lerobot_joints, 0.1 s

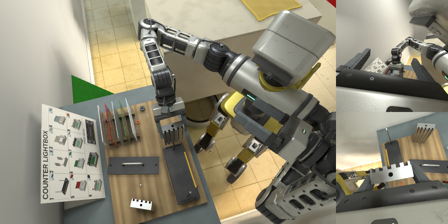R joints 105 74 -88 133 -76 63 1, 366 -158 1127, 28 51 -81, 86 -51 -2, 82. L joints 74 2 -1 119 92 -92 160, 298 18 1430, 0 -100 -6, -84 3 -53, 110. Torso joints 468. Base. Camera 576 43 1845, -31 -34 -89, -69 72 -3
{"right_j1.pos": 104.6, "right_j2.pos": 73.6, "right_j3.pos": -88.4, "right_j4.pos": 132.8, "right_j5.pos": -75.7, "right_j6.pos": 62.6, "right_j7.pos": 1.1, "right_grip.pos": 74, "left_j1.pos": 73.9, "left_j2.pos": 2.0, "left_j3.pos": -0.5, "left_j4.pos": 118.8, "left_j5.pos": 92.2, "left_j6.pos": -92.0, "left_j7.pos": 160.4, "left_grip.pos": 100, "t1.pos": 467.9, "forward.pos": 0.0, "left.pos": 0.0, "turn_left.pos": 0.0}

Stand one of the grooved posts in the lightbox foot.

{"right_j1.pos": 103.4, "right_j2.pos": 73.8, "right_j3.pos": -89.1, "right_j4.pos": 133.3, "right_j5.pos": -77.1, "right_j6.pos": 61.5, "right_j7.pos": 1.0, "right_grip.pos": 65, "left_j1.pos": 73.9, "left_j2.pos": 2.0, "left_j3.pos": -0.5, "left_j4.pos": 118.9, "left_j5.pos": 92.2, "left_j6.pos": -92.0, "left_j7.pos": 160.4, "left_grip.pos": 100, "t1.pos": 467.9, "forward.pos": 0.0, "left.pos": 0.0, "turn_left.pos": 0.0}
